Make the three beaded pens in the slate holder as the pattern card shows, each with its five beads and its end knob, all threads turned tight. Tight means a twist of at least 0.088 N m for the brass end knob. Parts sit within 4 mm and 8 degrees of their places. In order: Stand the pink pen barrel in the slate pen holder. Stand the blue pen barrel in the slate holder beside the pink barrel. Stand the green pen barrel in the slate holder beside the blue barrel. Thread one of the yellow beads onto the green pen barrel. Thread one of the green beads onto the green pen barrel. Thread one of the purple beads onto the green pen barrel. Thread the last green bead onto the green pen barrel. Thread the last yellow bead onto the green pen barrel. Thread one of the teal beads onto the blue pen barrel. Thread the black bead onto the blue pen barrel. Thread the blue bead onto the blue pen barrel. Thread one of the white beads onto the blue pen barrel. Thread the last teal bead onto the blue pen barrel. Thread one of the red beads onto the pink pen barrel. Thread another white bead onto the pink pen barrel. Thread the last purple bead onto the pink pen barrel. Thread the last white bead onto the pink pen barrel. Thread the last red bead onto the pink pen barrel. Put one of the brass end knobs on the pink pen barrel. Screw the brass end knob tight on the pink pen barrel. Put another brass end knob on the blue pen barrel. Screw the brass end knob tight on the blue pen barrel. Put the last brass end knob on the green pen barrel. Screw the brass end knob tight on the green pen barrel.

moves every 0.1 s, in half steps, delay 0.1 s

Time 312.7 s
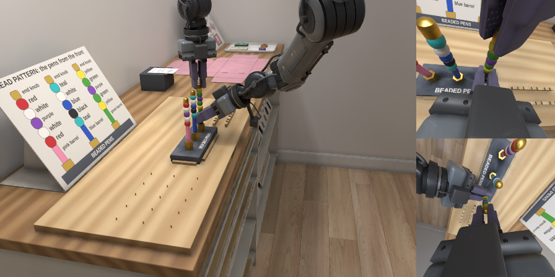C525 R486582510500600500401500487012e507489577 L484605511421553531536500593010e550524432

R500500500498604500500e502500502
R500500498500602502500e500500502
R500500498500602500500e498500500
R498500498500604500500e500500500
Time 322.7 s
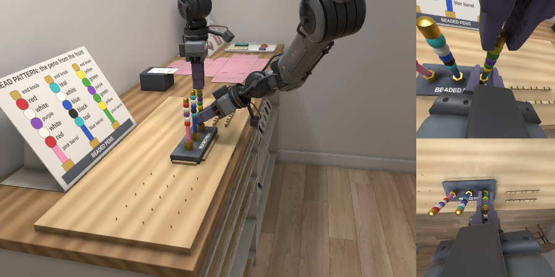C525 R486582510500600500517500599014e510492577 L484605511421553531536500593026e550524432

R500500500500510500500
R500500500500498500500
R500500500500490500500
R500500500500490500500
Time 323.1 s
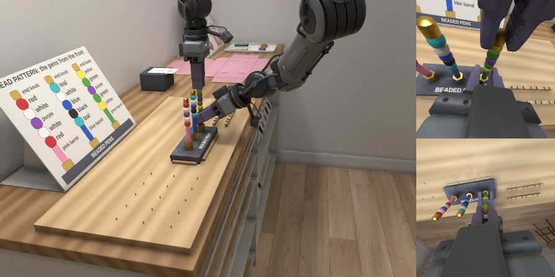C525 R486582510500600500522500598013e510492577 L484605511421553531536500593026e550524432

R500500500500494500513
hold
hold
hold
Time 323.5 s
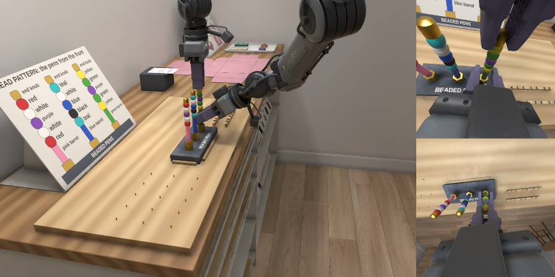C525 R486582510500600500518500598017e510492577 L484605511421553531536500593026e550524432

hold
hold
R500498500
R500482500e483480504 L511500491500510500500
R502462502e475464509 L526500483500522500500
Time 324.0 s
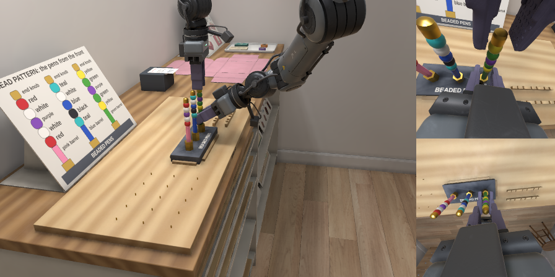C525 R486581510500600500518500598026e508490577 L485605512421553532537500593026e550524429

R504468519e491468523 L536502472500530500500
R513486544e515480540 L537498466500532502500
R518494565e531482556 L522492440500520500500
R519494573 L503486412500504500500
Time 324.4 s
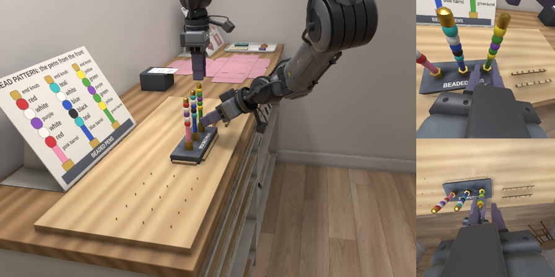C525 R488575517500600500518500598026e510485586 L492605504429553547556500583026e549525408

R515494558 L491484398500496500500
R511498538 L487484396502494500500
R504500517 L483482393502494502500e495474415
L485482395500494502500e492470418
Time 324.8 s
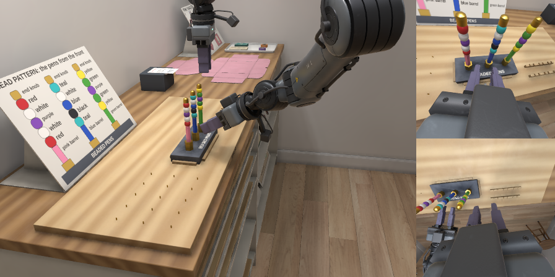C525 R491575528500600500518500598026e516482594 L490601481429553546554500584026e549520387

L485484395500494500500e496466423
L485484393500492500500e496462425
L485482395500492500500
L485482397500494500500
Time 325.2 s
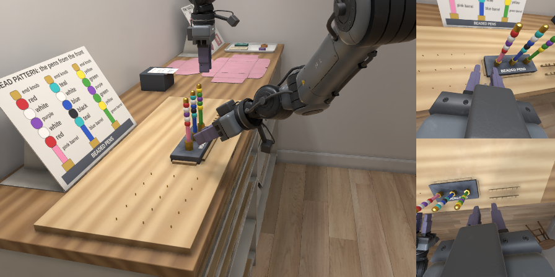C525 R491575528500600500518500598026e516482594 L486597458426553542549500587026e547511370

L488486406500496502500
L490488420500496502500
L491490446500496500500
L494494467
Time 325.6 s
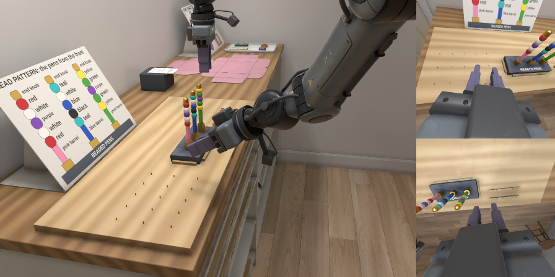C525 R491575528500600500518500598026e516482594 L484594438425553539546500589026e546503359

L498498484
hold
hold
hold
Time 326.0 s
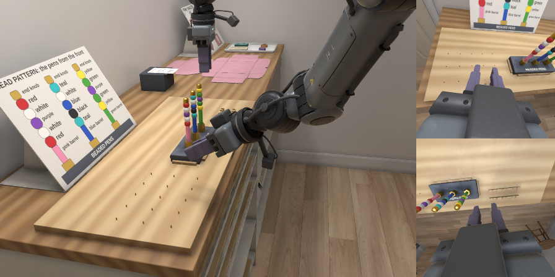C525 R491575529500600500518500598026e516482594 L483594435425553539546500589026e546502358

hold
hold
L498500500
hold
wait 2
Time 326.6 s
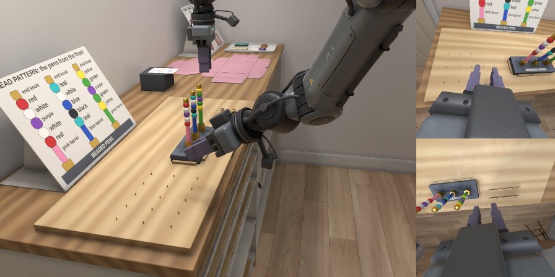C525 R491575529500600500518500598026e516482593 L483594435425553539546500589026e546502358

hold
hold
hold
hold
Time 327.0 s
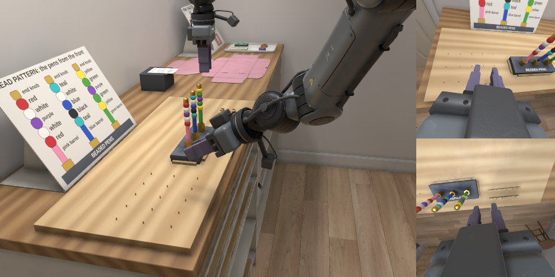C525 R491575529500600500518500598026e516482593 L483594435425553539546500589026e546502358

hold
hold
hold
hold
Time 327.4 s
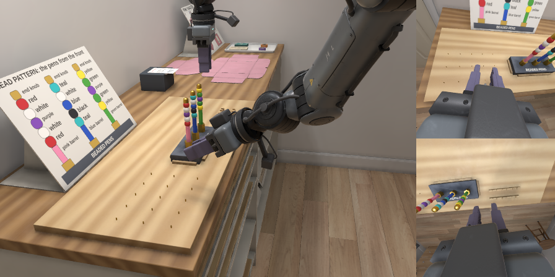C525 R491575529500600500518500598026e516482593 L483594435425553539546500589026e546502358

done
